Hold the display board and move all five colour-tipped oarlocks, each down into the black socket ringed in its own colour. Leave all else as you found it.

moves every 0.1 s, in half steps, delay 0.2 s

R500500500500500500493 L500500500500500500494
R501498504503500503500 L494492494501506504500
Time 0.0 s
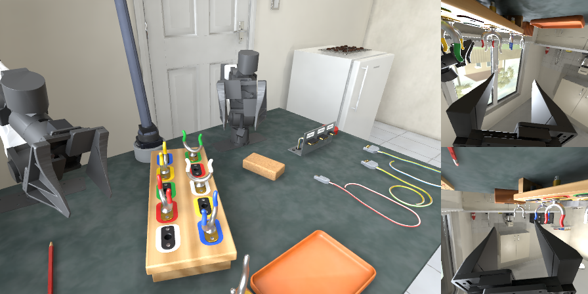C528 R448572339580532449548518586075 L515571397483514402598494482075

R505496511508500509485 L486480483503514509490
R511494520512498513500 L482476470511520514500
R518488527514496517493 L483474459518524519495
R523482533515494519500 L483470450521526525500
R525484537518494522492 L486474447523526527494
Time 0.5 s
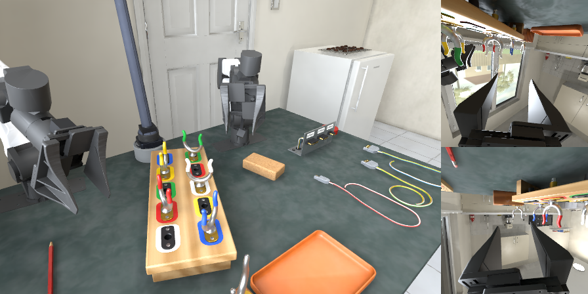C528 R449572341580536452545517587053 L515573395480521404598499479058

R527488540519492523500 L487484449529524530500
R529488542518492524493 L485494456532522533494
R530490543518490524500 L487494460533520535500
R530492546518490524500 L488500462537518536500
R532492545518490524500 L488502462542516541500
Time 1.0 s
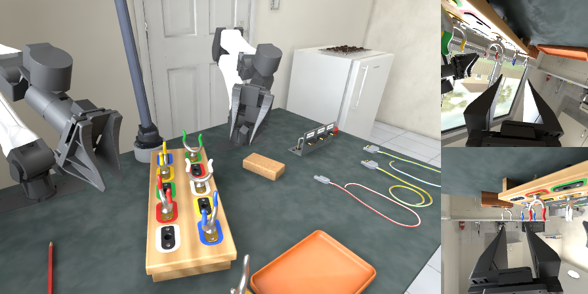C528 R457568348580547462536514592038 L515573386465537414594519471046

R531494547518490524500 L490502460543516542500
R533496549518488524500 L490502460543514545500
R534498550518486524500 L490502463544512546500
R534500553518486524500 L488500464544510546500
R536502555518484524500 L488498464543508548500
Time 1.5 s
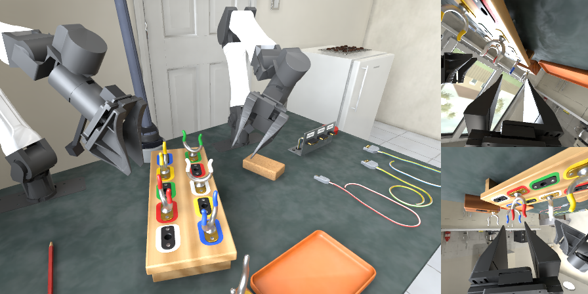C528 R465565357577559474525509596038 L515575376451547427585545472046

R537504559519484523500 L488498464543506548500
R535508557519484523500 L489498466541506549500
R535510557519484523500 L492496466543504550500
R537510556519484523500 L494494464543504550500
R536510552517484520500 L495492463541502552500
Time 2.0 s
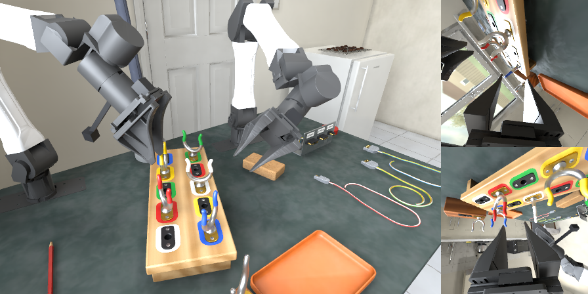C528 R474565365571569487515504599038 L514576367436550441571568481046

R531508547515486519500 L494492462541500552500
R525508540512488516500 L494494462540500550500
R520508533511490514500 L497494462538498549500
R516506526 L499496462533498543500
R514506523508494509500 L501496466527498537500
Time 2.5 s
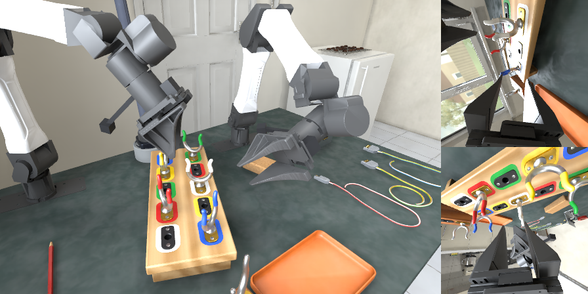C528 R481566372565576497506498600038 L515577359424544452551586497046

R509504519 L502498473
R510502516 L503498480
R508500514 L505496487
hold
hold
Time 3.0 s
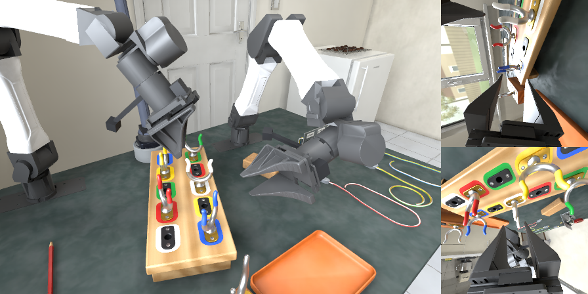C528 R483567374562578500504496600038 L515578353418538456538592508046

L504496496
hold
R514510509504498499500 L497520489503498506500
R530526508506498494500 L485556476500496503500
R542548507506498492500 L470590465
R549568503507500490500 L453620462506494503500
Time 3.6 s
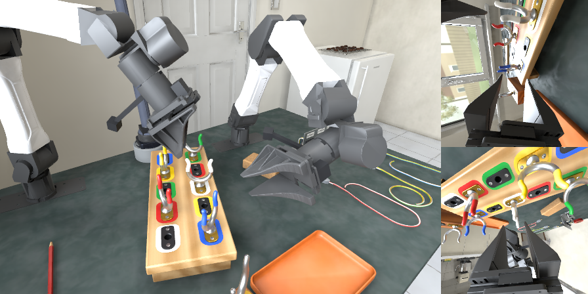C528 R483567374562578501504496600038 L515578352418537457537592509046

R544586502 L439620465511496503500
R537588504506500497500 L436594467511496500500
R530574505504500499500 L447560473507496499500
R524558505504500499500 L461536482504498499460
R517546506504500499500 L475526488504498499460
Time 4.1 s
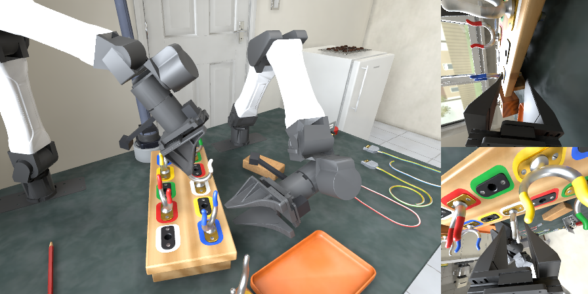C528 R488579375563578502503494600038 L505595349417537459535593514046

R508538506504500502500 L486524494504498499460
R504532507 L493528498506498497476
hold
hold
R501518507504500502462
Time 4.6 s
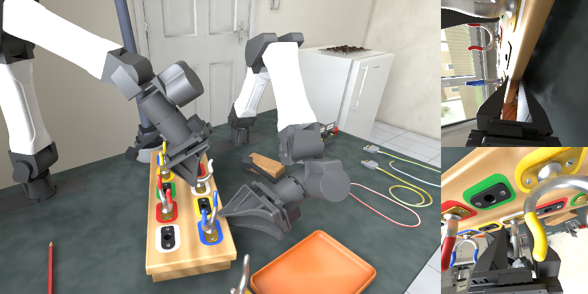C528 R490585375563578503503494600038 L502595347416536458534593513024

hold
R500516506
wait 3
R494470508 L497518500503500497500
R490428510 L500508500500500500500
R486396511503498503500
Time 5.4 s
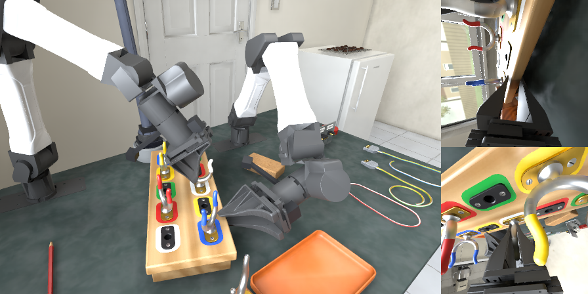C528 R490585374563578503504494600010 L502595347416536458533593513024

R486376508501494501500
R489382500500486500500
R496398484497474497500
R510420449493462493500 L499508501
R523442411490454487500
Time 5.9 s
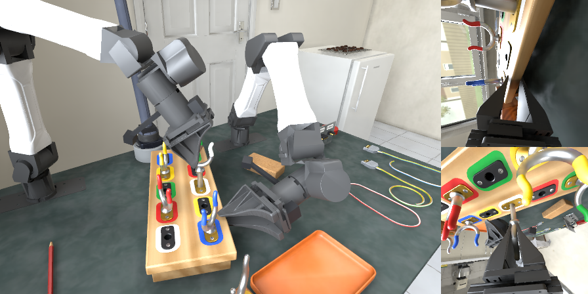C528 R490573374562578503503494600010 L502595347416536458533593513024

R521472380488452487500
R504494369488452490500
R467500382488454490500
R434490399489456488500
R417484419490460487500
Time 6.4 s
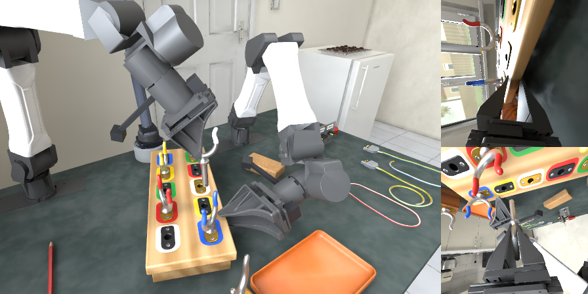C528 R493562357566575509487500599010 L502595347416536458533593513024

R418482434
R430486456493476490500
R451490475496484493500
R473508489501490499500
R493526498506494503500
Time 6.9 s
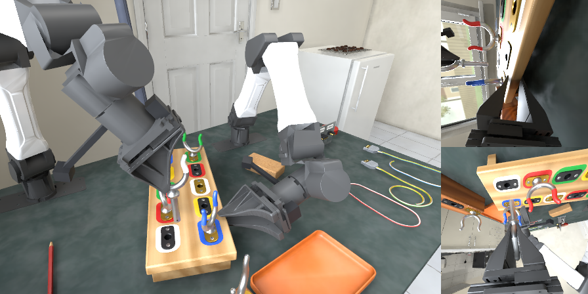C528 R480564337565575514474505596010 L502595347416536458533593513024

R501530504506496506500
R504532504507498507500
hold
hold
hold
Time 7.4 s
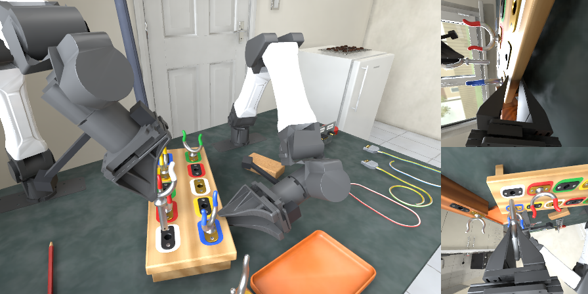C528 R477566334564576515472505596010 L502595347416536458533593513024

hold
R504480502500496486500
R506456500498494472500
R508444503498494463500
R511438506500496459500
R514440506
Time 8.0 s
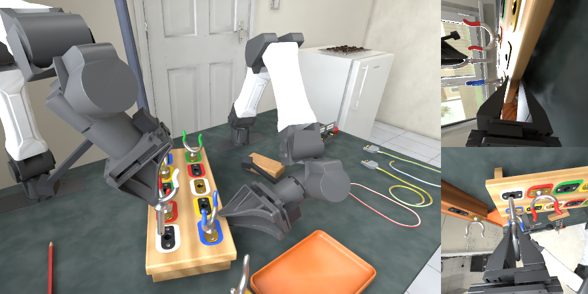C528 R477568334563576517472503596010 L502595347416536458533593513024

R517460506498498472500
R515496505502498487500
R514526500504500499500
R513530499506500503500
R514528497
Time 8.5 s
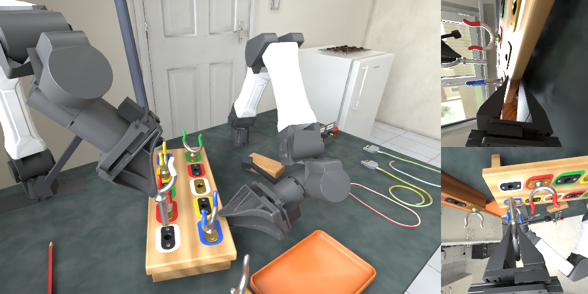C528 R477564335572567517472506596010 L502595347416536458533593513024

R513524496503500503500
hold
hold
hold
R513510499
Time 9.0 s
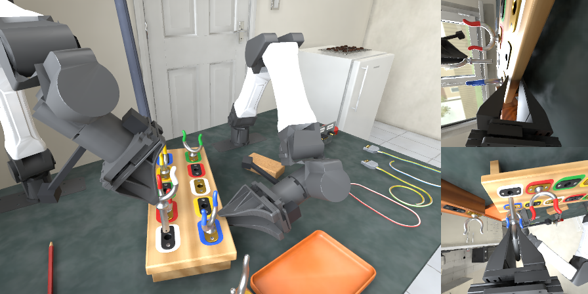C528 R477568335570569519471503596010 L502595347416536458533593513024

R516516499500498500500
R518524499503498503500
R517532498504500504500
R514540495507500507500
R514540492
R517532486496502496500
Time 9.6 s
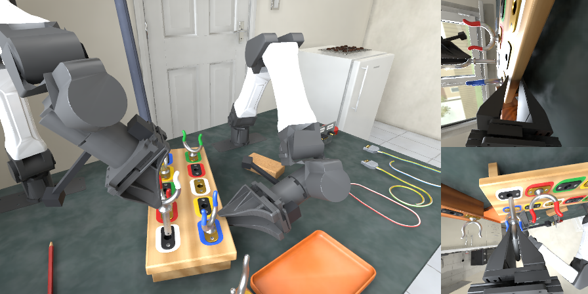C528 R478571336568570521470500596010 L502595347416536458533593513024

R522536485489502486500
R519564488492502488500
R514584492494502494500
R513564496497502497500
R509548497500502500500
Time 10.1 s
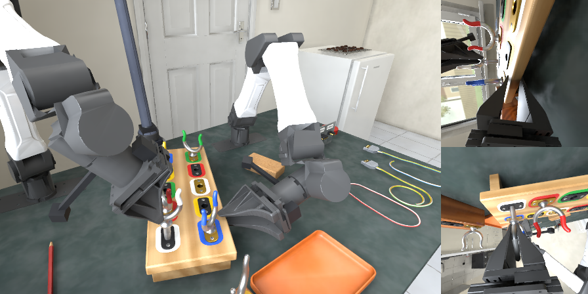C528 R478580335568570520471500596010 L502595347416536458533593513024

R507536499
hold
hold
R506516500500500500528
hold
hold
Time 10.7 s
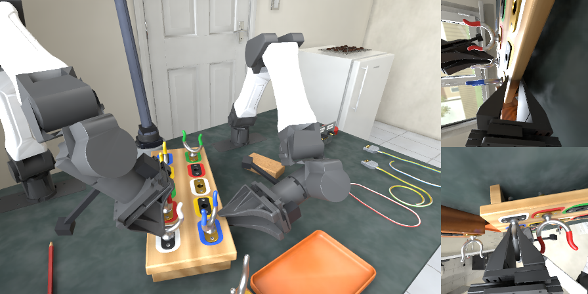C528 R478585335568570520472500596010 L502595347416536458533593513024

R504516502
R498510504
R477476511506498506500
R452438516507494510500
R429402518505492517500
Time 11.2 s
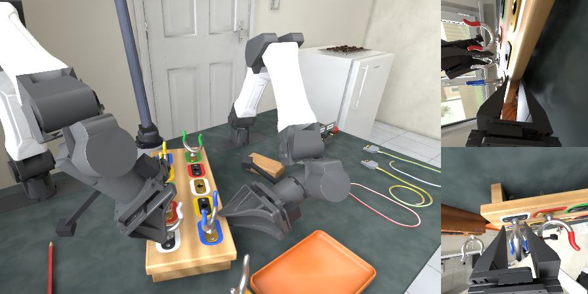C528 R479585335569570520472501596038 L502595347416536458533593513024

R425372517500490520537
R440374527491484525500
R459406547485478536500
R484452570485474542500
R502492589485474542500
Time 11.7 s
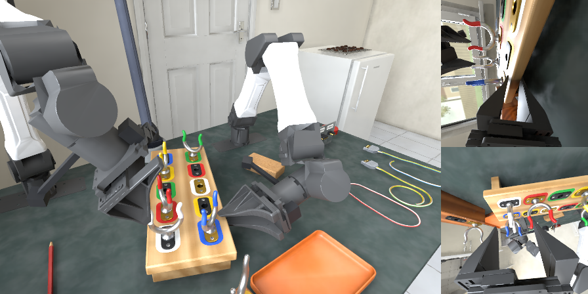C528 R472569335563575521468500595075 L502595347416536458533593513024

R508534584489478538500
R503558564494482534500
R499556537495490524500
R497548523498494518500
R496538510
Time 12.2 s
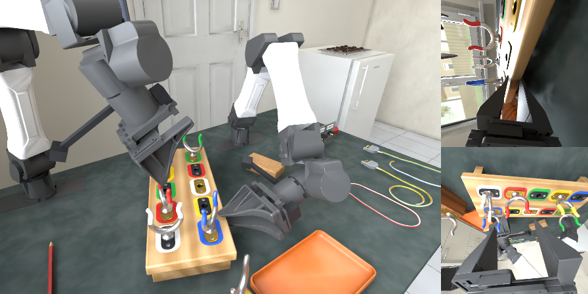C528 R475565350547585524452502588075 L502595347416535458533593513024

hold
hold
hold
R516542496497502500500
R531566495496502496500
R533588499
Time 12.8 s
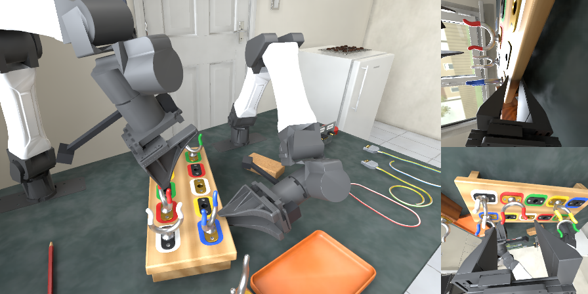C528 R475568352543587524450501587075 L502595347416535458533593513024

R530590502497502497500
R521574505499502501500
R511556503500502503500
R506538503
R501526501500502503500
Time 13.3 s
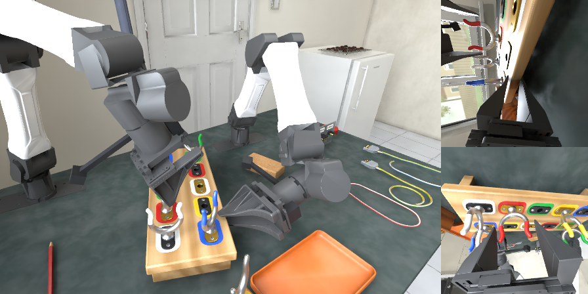C528 R477580353542587524450500587075 L502595347416535458533593513024

hold
R503514500498502504460
R503514500498502504460
R501514501498502504460
R501514501500500503490
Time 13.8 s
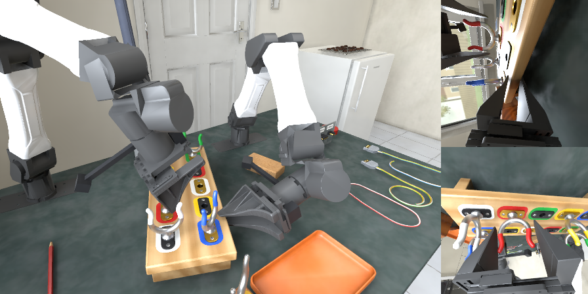C528 R478583354542587524450500587062 L502595347416535458533593513024

R501514501500500503490
R501514501500500503490
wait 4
R489478505501500507500
R480444511503500511500
R477414514504502513500
R478394518
R489394527504504507500
R503404541504506502500
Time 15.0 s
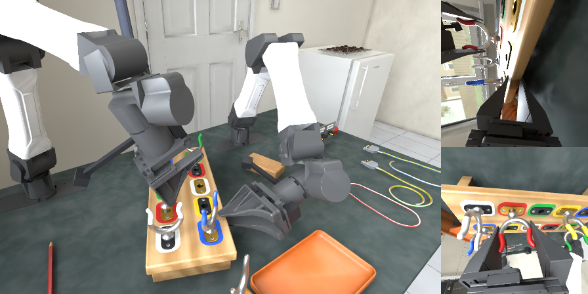C528 R478578354542588524450500587059 L502595347416535458533593513024

R525424576503506492500
R543446611502506484500
R549466638503502483500
R550470648500502480500
R546474638502500482500
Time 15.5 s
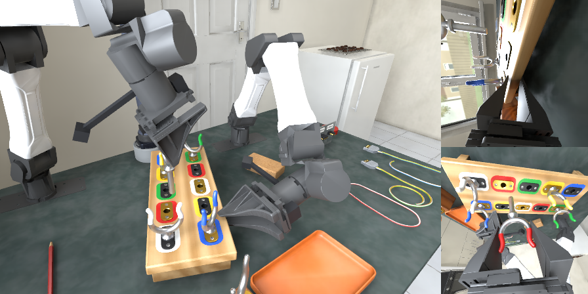C528 R480562362544586525450500587059 L502595347416535458533593513024

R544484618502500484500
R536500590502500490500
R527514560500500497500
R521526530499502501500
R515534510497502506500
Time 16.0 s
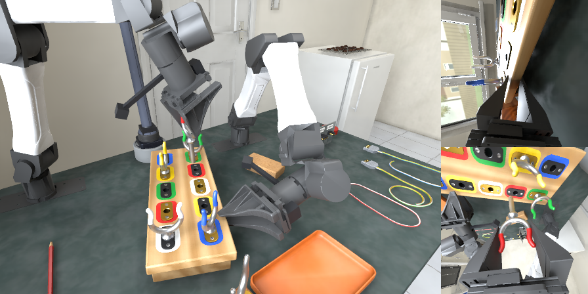C528 R487561389546584530444501583059 L502595347416535458533593513024

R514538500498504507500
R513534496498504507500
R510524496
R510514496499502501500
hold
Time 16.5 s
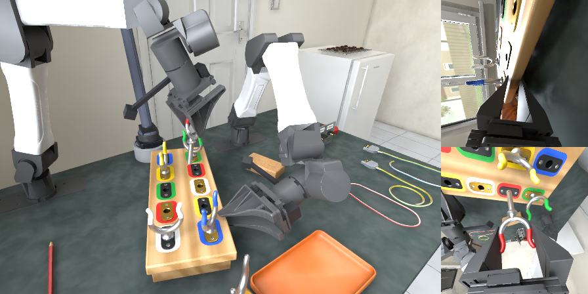C528 R488564393543585530444500583059 L502595347416535458533593513024

R509508497
R510504499500504497500
R513484499506510486500
R517460498513518473500
R518442496519526462500
R518420496525530451500
R520416495525532448500
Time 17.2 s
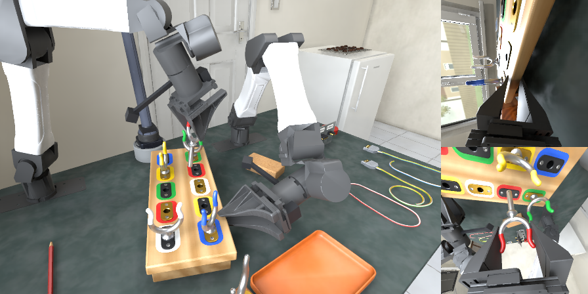C528 R489566393544585530446499584059 L502595347416535458533594513024

R520432498522528454500
R517460500516520465500
R516486502510514479500
R516512499506508492500
R518526499503504500500
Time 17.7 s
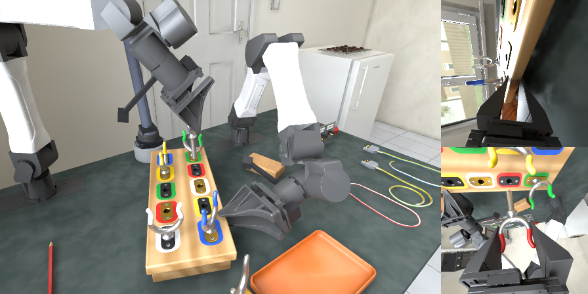C528 R488559391564572528460500592059 L502595347416535458533594513024

R520524498501504501500
R520524498500502503500
hold
hold
R514502497
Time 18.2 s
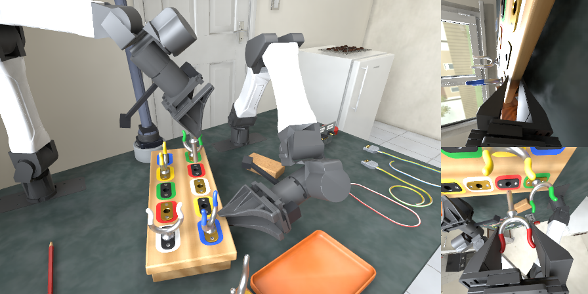C528 R489563391563572528462497592059 L502595347416535458533594513024

hold
R514502497502502496500
R517514503503500500500
R520528506506498503500
R521540508505498509500
R521546505504500507500
R525534503500502494500
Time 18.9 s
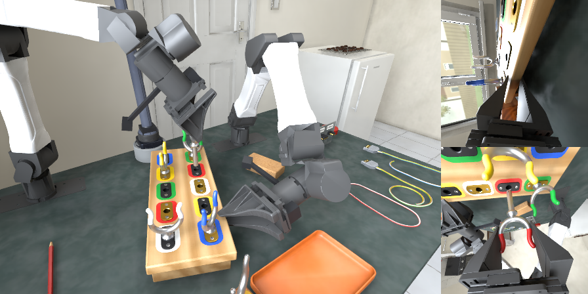C528 R489565391561574528462496592059 L502595347416535458533594513024

R528526501498504480500
R525542501496504482500
R521556499497502486500
R517546500499502490500
R511536500500502494500
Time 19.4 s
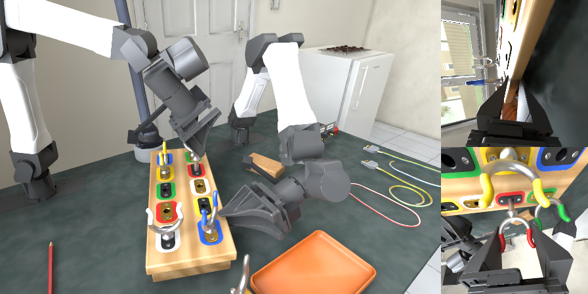C528 R490576392558576529462494592059 L502595347416535458533594513024

R511522500499502496500
R510516499
hold
hold
R510516499497502497516
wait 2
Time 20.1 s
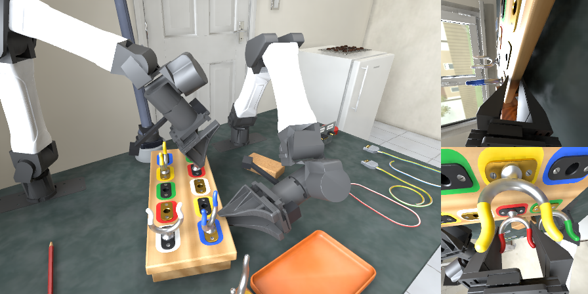C528 R490582392559576528462495592059 L502595347416535458533594513024

hold
R492492497500502503500
R465456492500502508500
R447422485501510510500
R434390477501524504500
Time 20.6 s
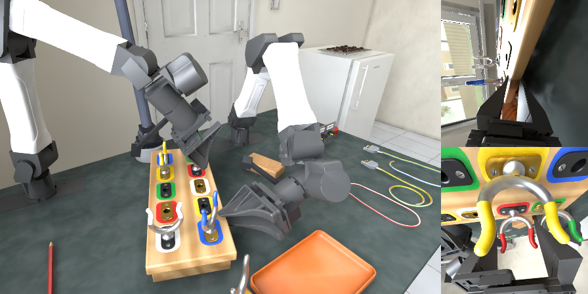C528 R491582392560575528462496593075 L502595347416535458533594513024

R428384474502538493500
R419416476502550487500
R404462478503556492500
R392506479504554499500
R399528481504548504500
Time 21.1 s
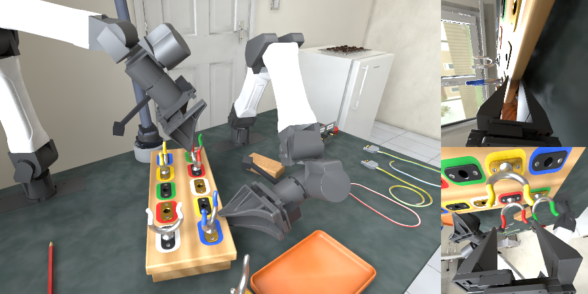C528 R483566390565573522472496596075 L502595347416535458533594513024

R415524487503538503500
R437514491
R453508498
R469510499
hold
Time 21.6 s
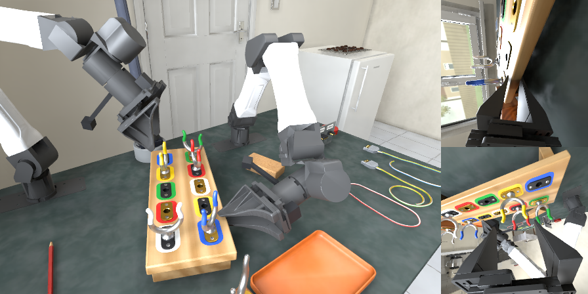C528 R465567387569572508495494600075 L502595347416535458533594513024

R483512500500504506500
hold
hold
R513524502500502497500
R537540504500500492500
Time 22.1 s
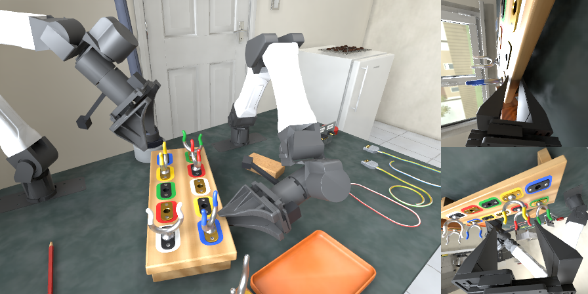C528 R463567387570571506498494600075 L502595347416535458533594513023

R552564505
R558580506
R551580504502500496500
R535572502500500497500
R523554501500500500500
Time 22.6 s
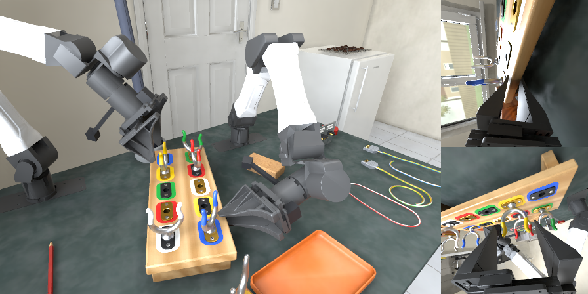C528 R467576388569572506498494600075 L502595347416535458533594513023

R514538500500502500500
R508526500
R504518499500502500500
R503512500
R503510500500500500460
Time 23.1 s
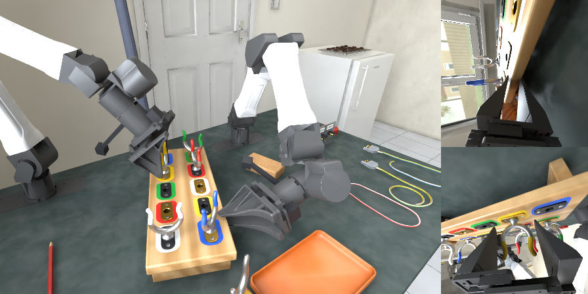C528 R469585388568573506498494600075 L502595347416535458533594513023

R503510500500500500460
R500510500500500500460
R500510500500502500490
R500510500500502500490
R500510500501502501490
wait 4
R493472501500500503500
R487436501
R486406500500502503500
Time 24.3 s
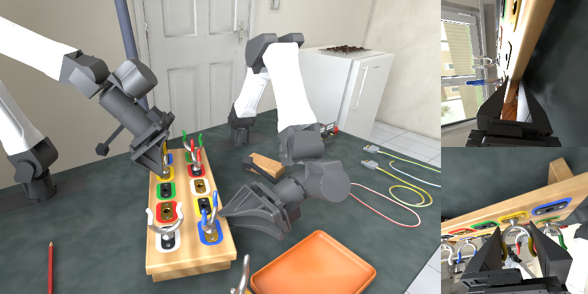C528 R470585388569573506498494600059 L502595347416535458533594513023

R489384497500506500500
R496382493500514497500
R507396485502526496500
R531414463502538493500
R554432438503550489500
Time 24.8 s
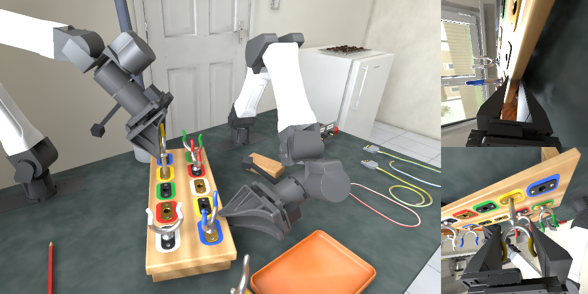C528 R469571388568573505499493600059 L502595347416535458533594513023

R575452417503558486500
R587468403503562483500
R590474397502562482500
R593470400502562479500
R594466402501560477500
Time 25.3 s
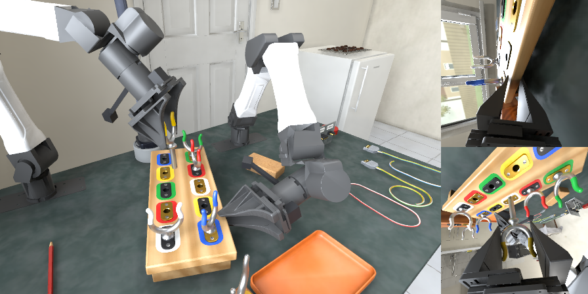C528 R477563377569572488525492596059 L502595347416535458533594513023

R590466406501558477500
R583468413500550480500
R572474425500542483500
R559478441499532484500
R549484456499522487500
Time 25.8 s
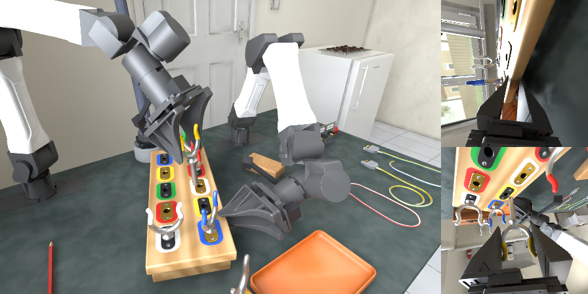C528 R490563362565570469552489585059 L502595347416535458533594513023

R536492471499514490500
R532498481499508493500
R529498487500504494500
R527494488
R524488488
